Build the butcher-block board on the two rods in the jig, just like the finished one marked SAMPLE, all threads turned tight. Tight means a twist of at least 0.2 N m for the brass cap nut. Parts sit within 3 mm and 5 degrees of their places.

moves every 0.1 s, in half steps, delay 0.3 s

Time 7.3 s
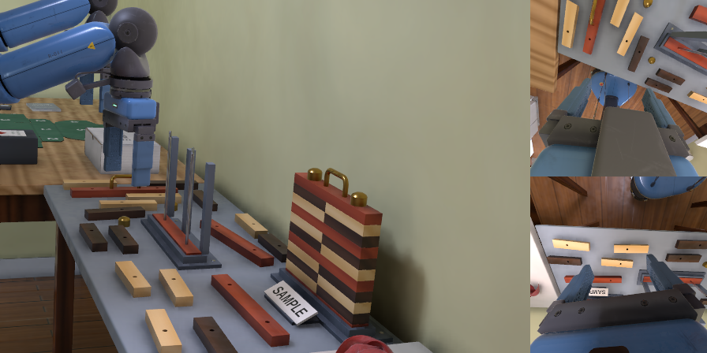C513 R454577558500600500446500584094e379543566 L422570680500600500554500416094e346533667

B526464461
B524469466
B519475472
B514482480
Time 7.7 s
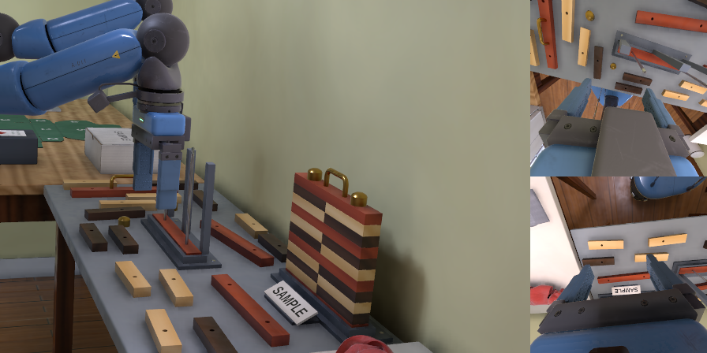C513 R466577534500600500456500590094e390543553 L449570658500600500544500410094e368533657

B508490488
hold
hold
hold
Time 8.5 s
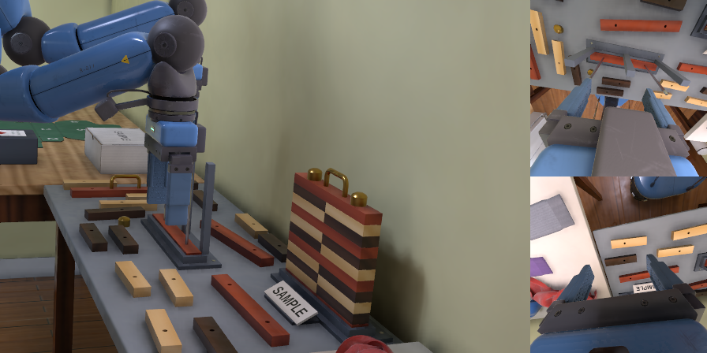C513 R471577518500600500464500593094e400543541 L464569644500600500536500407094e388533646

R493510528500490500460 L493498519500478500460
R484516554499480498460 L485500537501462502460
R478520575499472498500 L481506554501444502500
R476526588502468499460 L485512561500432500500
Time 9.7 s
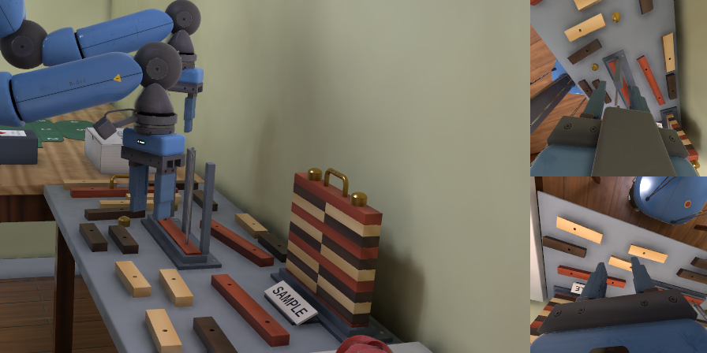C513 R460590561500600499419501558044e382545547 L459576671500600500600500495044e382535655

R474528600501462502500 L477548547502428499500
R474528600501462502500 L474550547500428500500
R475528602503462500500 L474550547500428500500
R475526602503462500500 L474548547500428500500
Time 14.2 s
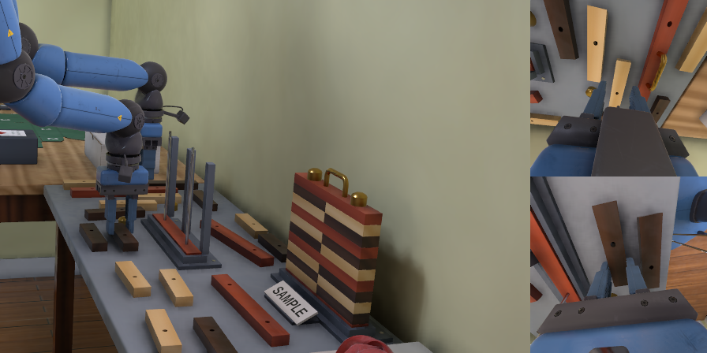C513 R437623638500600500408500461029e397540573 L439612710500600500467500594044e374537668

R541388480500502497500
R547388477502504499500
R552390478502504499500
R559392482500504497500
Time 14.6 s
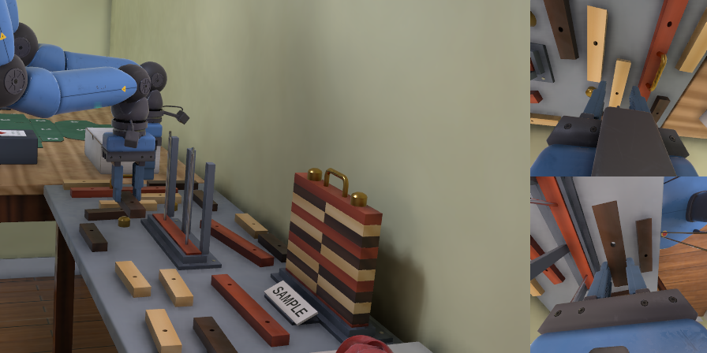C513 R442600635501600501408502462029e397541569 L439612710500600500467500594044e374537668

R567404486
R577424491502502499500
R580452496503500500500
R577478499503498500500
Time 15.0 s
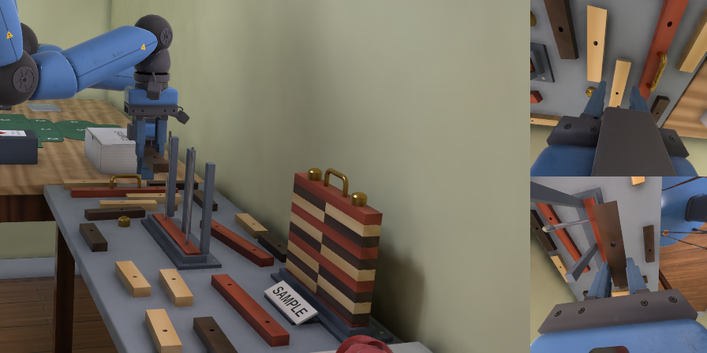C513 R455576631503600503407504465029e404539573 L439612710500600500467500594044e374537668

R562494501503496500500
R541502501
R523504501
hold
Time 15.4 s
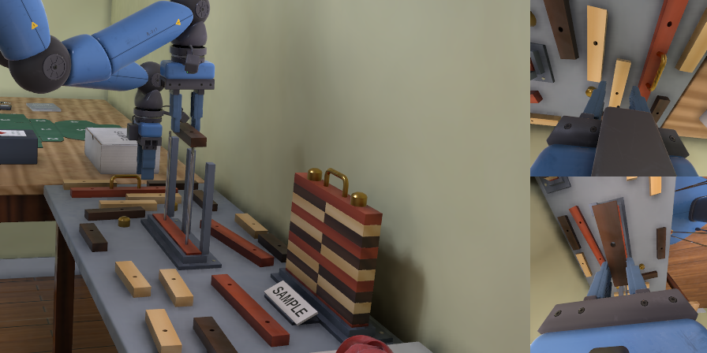C513 R470568631502600504407504464029e413534577 L439612710500600500467500594044e373537668

hold
hold
hold
hold
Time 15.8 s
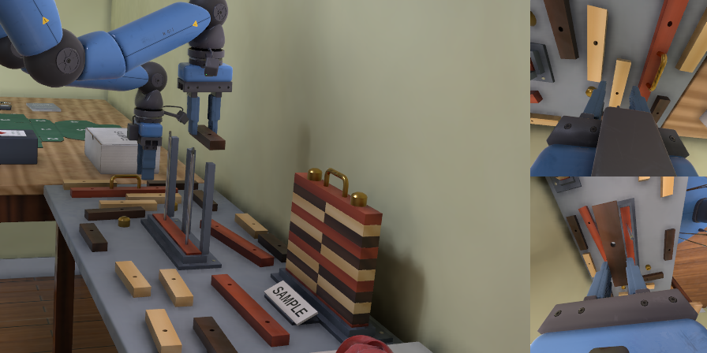C513 R476568631502600505407504463029e417532578 L439612710500600500467500594044e374537668

R492500497
R482500495
R473500494
R471502491
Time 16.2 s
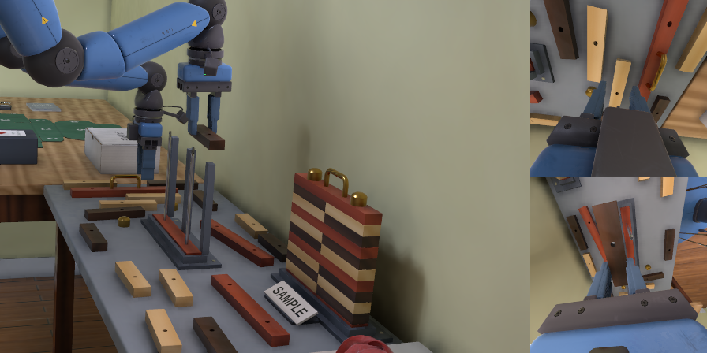C513 R475568631502600505407504463029e416533578 L439612710500600500467500594044e374537668

R476502491
R485502495
R493504498
R497506500
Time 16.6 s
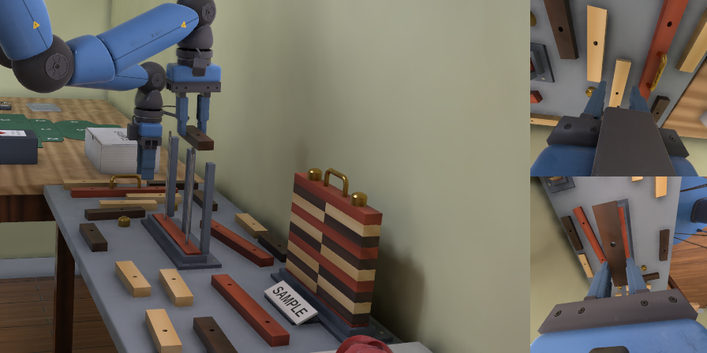C513 R470569629503600505407504463029e412535575 L439612710500600500467500594044e374537668

R500508500
R500510500
R497512497
R496512495
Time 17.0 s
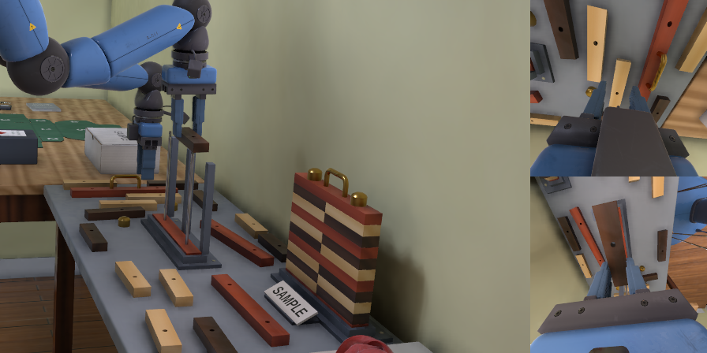C513 R469570629502600505407504463029e411536575 L439612710500600500467500594044e374537668

R500514497
R502518499
R500520500497500500500
R500520500494500500500
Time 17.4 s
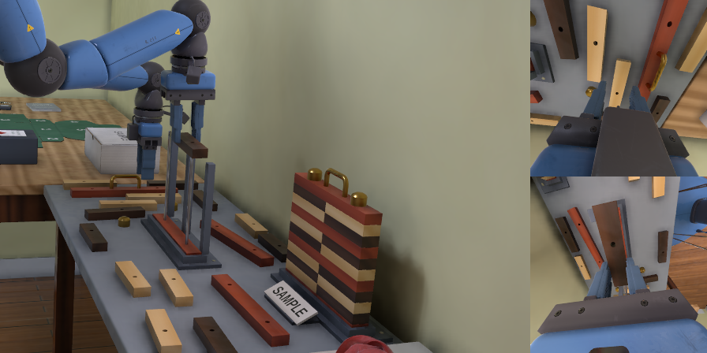C513 R468573628503600505407504463029e410536574 L439612710500600500467500594044e374537668

R500512500
hold
hold
hold
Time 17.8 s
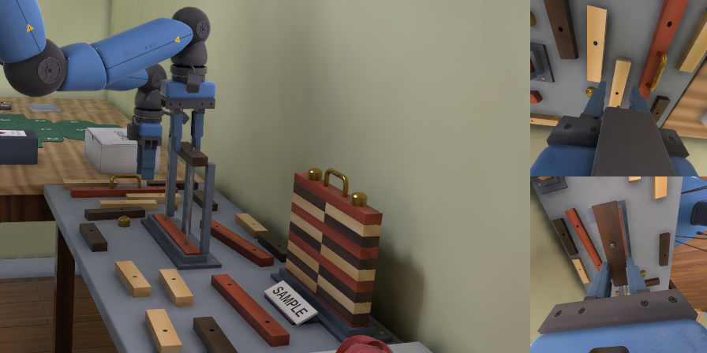C513 R469577629503600502407503463029e410536574 L439612710500600500467500594044e373537668

hold
R500514500498500501500 L498504501
R500532500 L498510501
R500548500 L498516501
R500558500 L498518501
R499562498499500498500 L498520501
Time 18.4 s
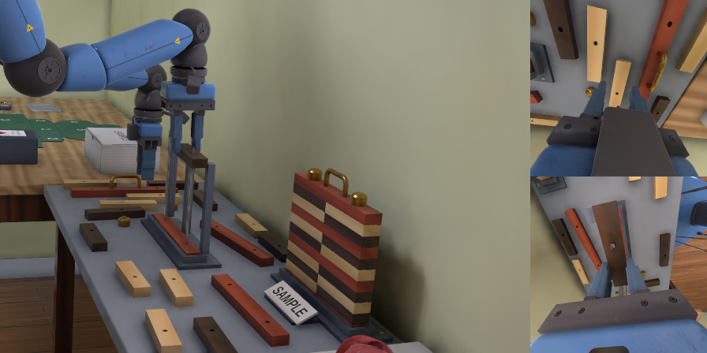C513 R469580629502600502407502463029e410536574 L439613710500600500467500594044e374537668

R499562498 L498520501
R500562500 L496520501
R500562500 L496520501
R500562500 L498520501
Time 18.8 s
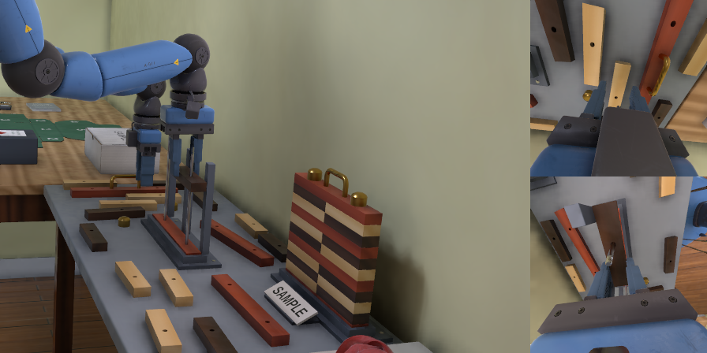C513 R469591629502600501407502463029e409537573 L439616710500600500467500594044e374537668

R500562500 L500520500
R500562500 L500520500
R500560500 L500518500
R501542502 L500514500
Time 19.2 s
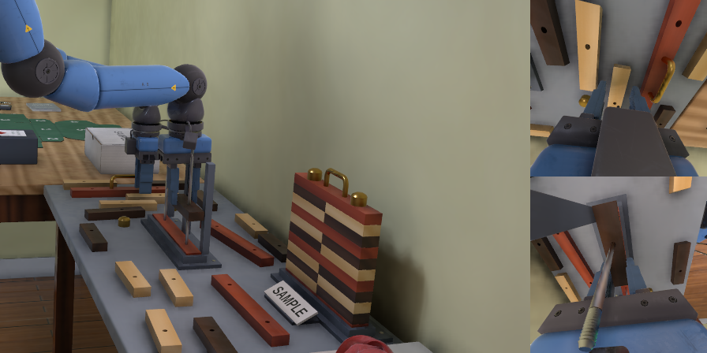C513 R469605629502600501407502463029e410536574 L438621710500600500467500594044e375536669

R500522500 L500508500
R498508501
R500502500499500498500
R500500500
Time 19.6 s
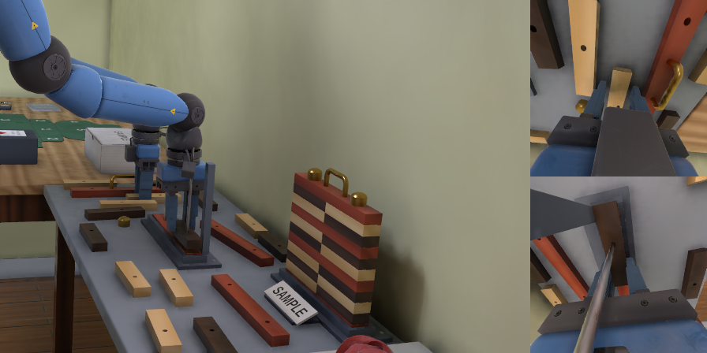C513 R469618629502600501407503463029e412535576 L439626710500600500467500594044e377535671

hold
L500500500
hold
hold
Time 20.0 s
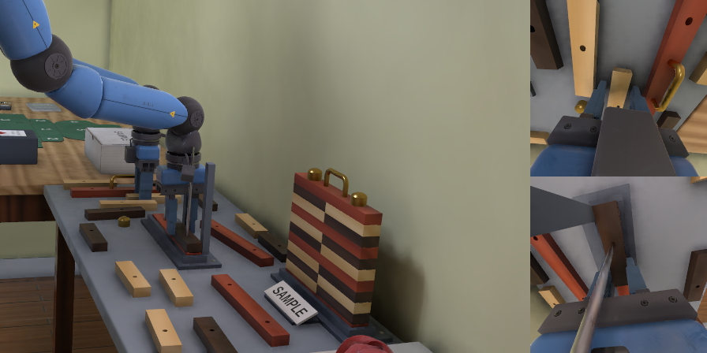C513 R469619629503600501407503463029e412534576 L439626710500600500467500594044e377535671

R499500498500500500515 L500500500500500500460
L500500500500500500460
L500500500502500499460
hold
R500500500 L499498498500500500460
hold
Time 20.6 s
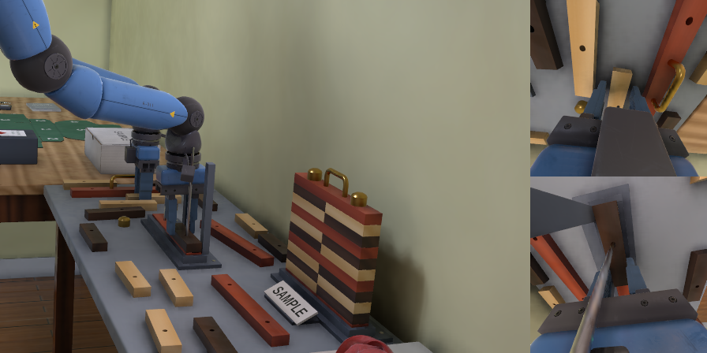C513 R469619629503600501407503463030e412535576 L439626711500600500467500594041e377535670

R500496500 L500496500
R500484500 L500484500
R500468500 L499466498500502500500
R500440500 L502452496500512500500
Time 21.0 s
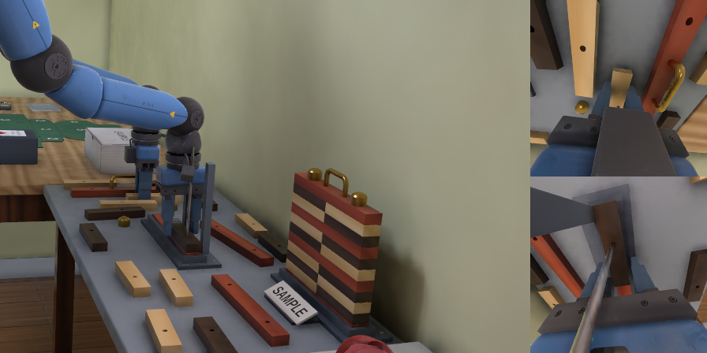C513 R469619629503600501407503463044e412535576 L439625710500600500467500594029e377535670

R499418498 L503444492500526500500
R499406498 L507448483500548500500
R500404500 L510458478500568500500
R502404499 L510464475500578500500
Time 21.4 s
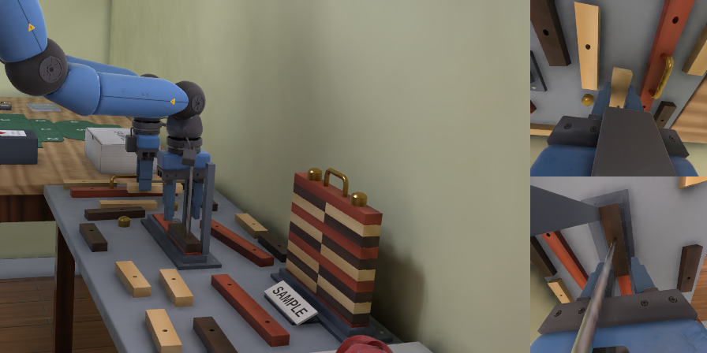C513 R469609629503600501407503463044e410536575 L439617710500600500473500596029e374537668

R502406499 L512466474500580500500
R502418499500502500500 L512466474500582500500
R502432496500506500500 L510466475500582500500
R507452481498518501500 L510466475500582500500
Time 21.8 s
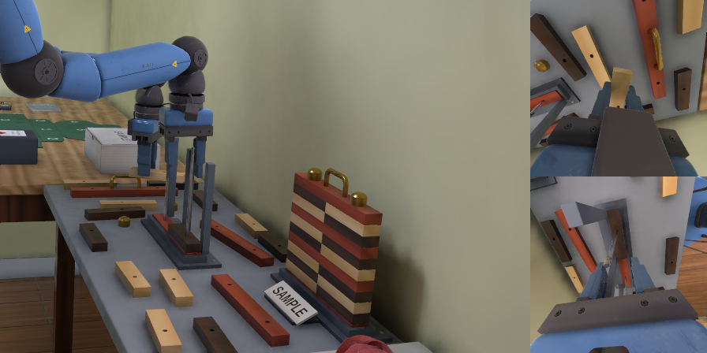C513 R469588629503600501407503463044e409537573 L441608705501600501525499597029e372538665

R514468464500534500500 L510466475500582500500
R516482449500552500500 L510464475500582500500
R515492436501564502500 L513462475500582500500
R511504431501568502500 L514460474500580500500
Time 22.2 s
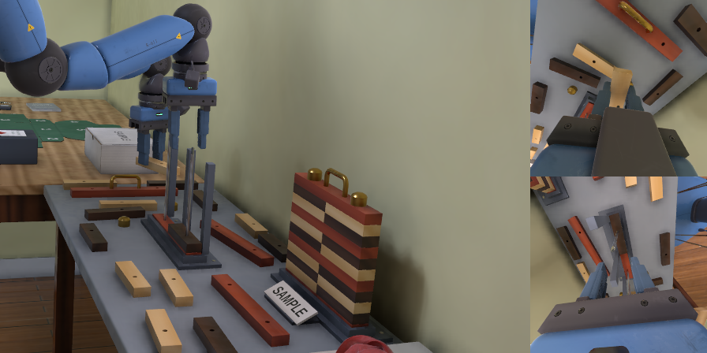C513 R471574625503600501403503477044e411536573 L444600699501600500582499557029e372539663

R505512437500570500500 L516458473500580500500
R497522442500570500500 L519458473502580499500
R489530445501570502500 L520460472502578499500
R486536448501570502500 L520460469500578500500
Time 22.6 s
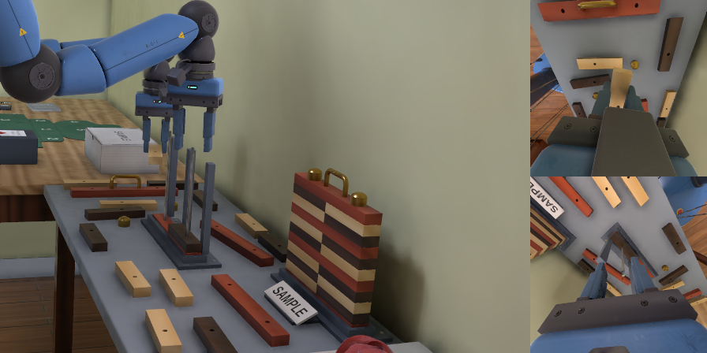C513 R473574610503600500404503528044e409539567 L447591693501600500600499498029e373539661

R487540452501570502500 L523460466500580500500
R490542455501572502500 L525462465502580499500
R497542457500572500500 L525466462502578499500
R503540458500572500500 L524470460502578499500
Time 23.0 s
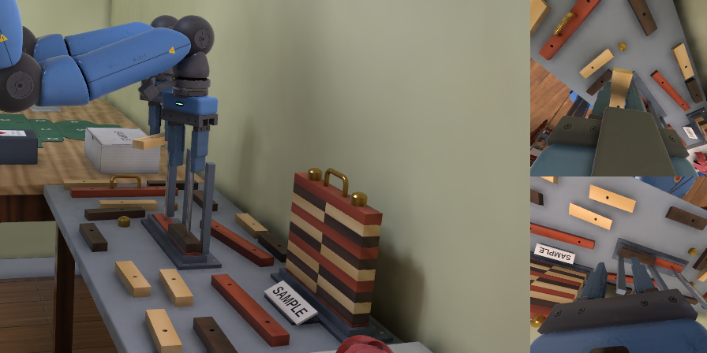C513 R471581600502600500427501569044e405541561 L451583687502600500585498448029e376538660

R504540459500574500500 L522472459502578499500
R505538461500574500500 L523476456502578499500
R505538461500574500500 L521478455502580499500
R504538459501574502500 L521482452502580499500
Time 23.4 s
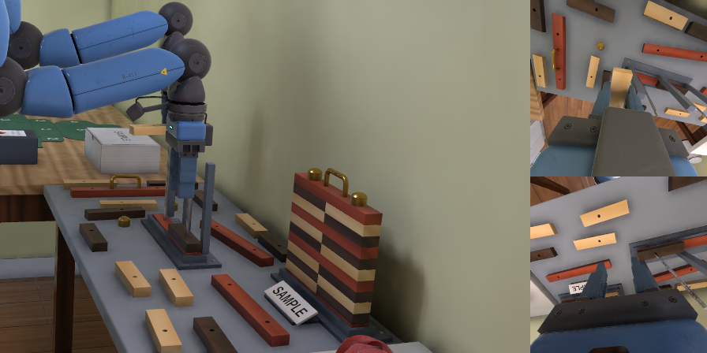C513 R471590590501600500475501597044e400543556 L457576679503600500540499408029e380536658

R504538459500572500500 L520484450502578499500
R504538459500572500500 L519486449503578497500
R504538459500574500500 L519488449503578497500
R504536459502574499500 L517490447502578499500
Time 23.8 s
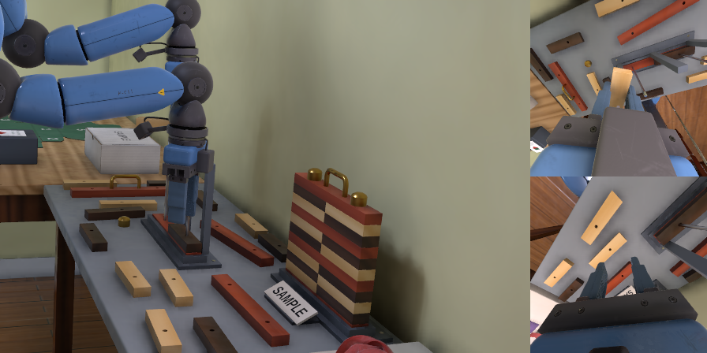C513 R472599582500600500531500595044e398543554 L462571669504600499480500402029e384535655

R504534462502570499500 L517492447502576499500
R503530468500560500500 L514494453503566497500
R504522475500550500500 L509496462503554497500
R504514483499534498500 L504498475502538499500
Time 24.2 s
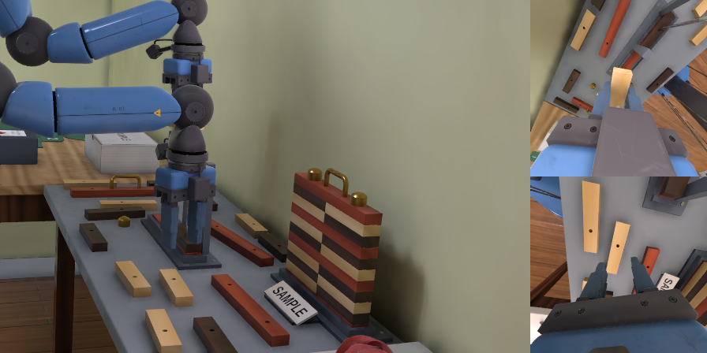C513 R474608572500600501581500558044e397544551 L467569655504600498423502436029e388533651

R501508489499520498500 L502498485499522498500
R500504494 L501500492
R500500500500502500500 L499500498500502500500
hold
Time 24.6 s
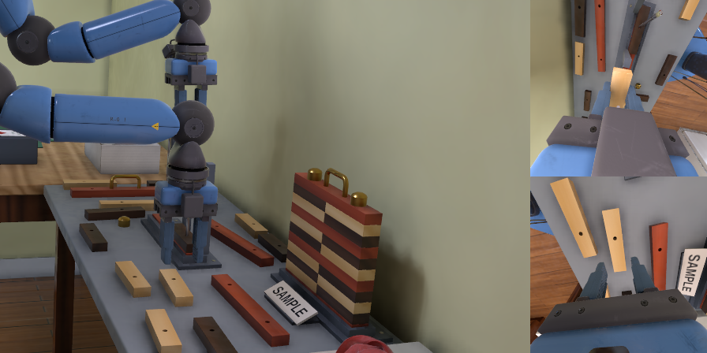C513 R475612568500600500594500535044e397544550 L469568649505600498408504461029e389532649

hold
hold
L492500497
L482500495
L475500493501500502500
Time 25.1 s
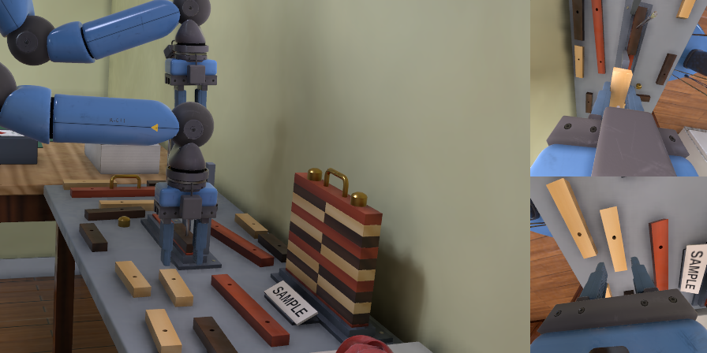C513 R475612567500600500595500532044e397544550 L469569649505600498407504463029e389532648

L472500493
R499500498 L476502494
L485504495
L492504497
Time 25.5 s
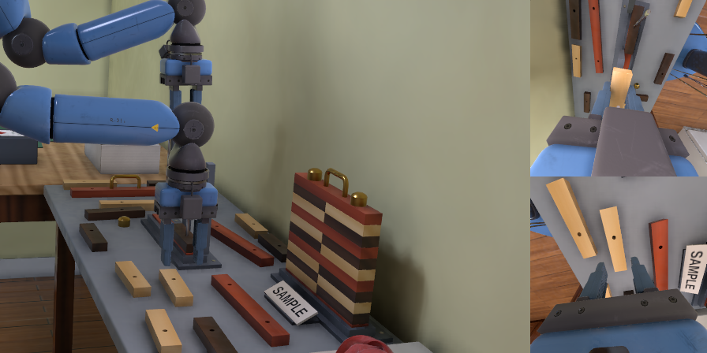C513 R475612567500600500595500533044e397544550 L465569648505600498407504463029e385534648

L499506498
L500508500
L500510500
L498512501
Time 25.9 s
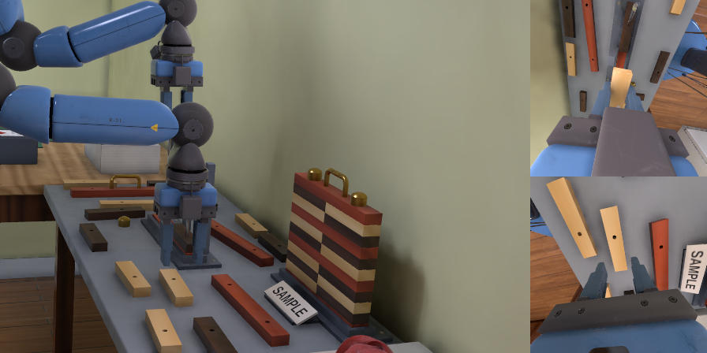C513 R474613567500600500595500533044e397544550 L462570647505600498407504463029e383536647

L496512501
L496514501
L498516501
L500520500504500502500
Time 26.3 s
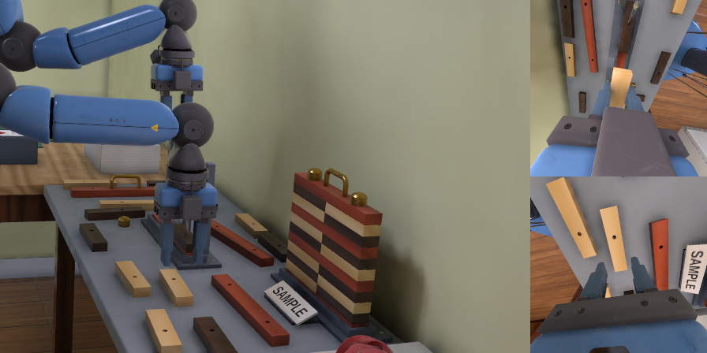C513 R475613567500600500595500533044e397544550 L462572647505600498407504463029e382536647

L500520500505500503500
L500512500
hold
hold
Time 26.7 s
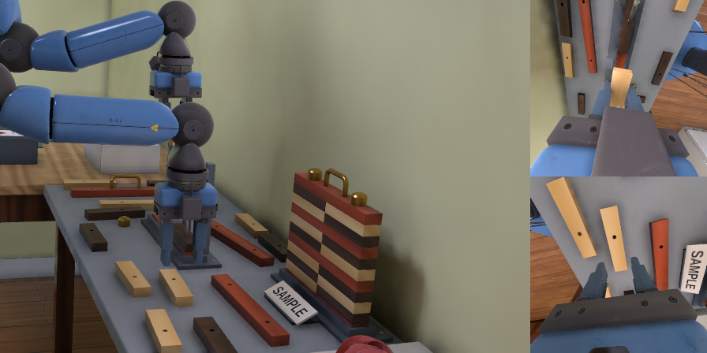C513 R474613567500600500595500533044e397544550 L461576647504600500407503463029e381536647

hold
hold
R500504500 L500514500501498502500
R500510500 L500532500
R500516500 L500548500
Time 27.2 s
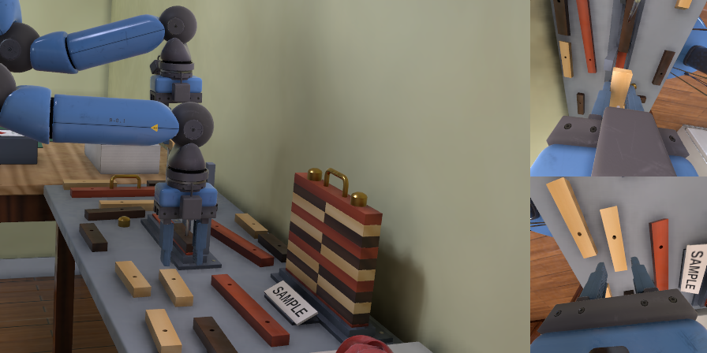C513 R475613567500600500595500533044e397544550 L461577647503600501407503463029e381536647

R500518500 L500558500
R500520500 L500562500
R500520500 L500562500
R500520500 L500562500
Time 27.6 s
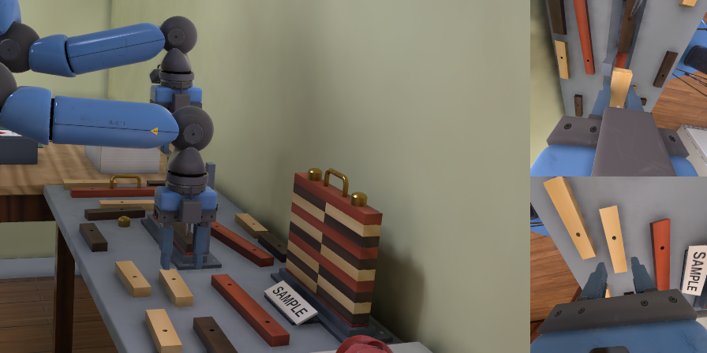C513 R475615567500600500595500533044e398544550 L461586647502600501407503462029e380537647

R497520500 L500562500
R498520501 L500562500
R500520500 L500562500
R500520500 L500562500502500499500
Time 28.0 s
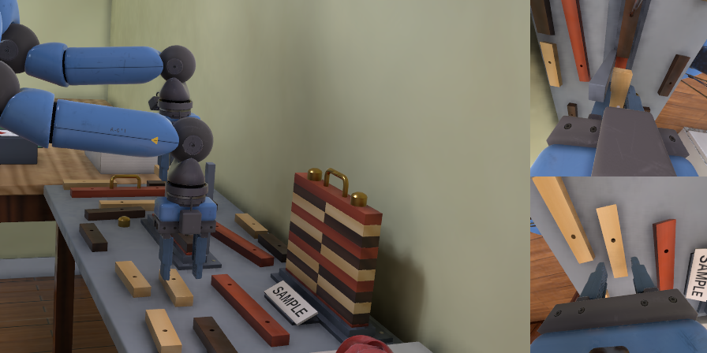C513 R475619567500600500595500533044e398544551 L461598647502600501407503462029e380537647

R500520500 L498558501
R500514500 L500542500
R500506500 L500524500
L500510500
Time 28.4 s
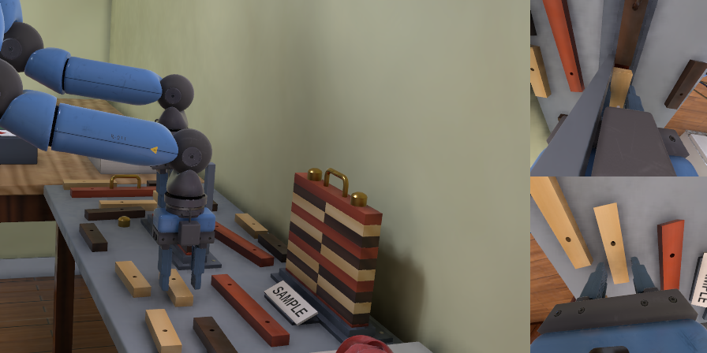C513 R474624567500600500595500533044e399543551 L462613647503600502407503462029e382536647

R500500500
L497498500501500502500
hold
L500500500
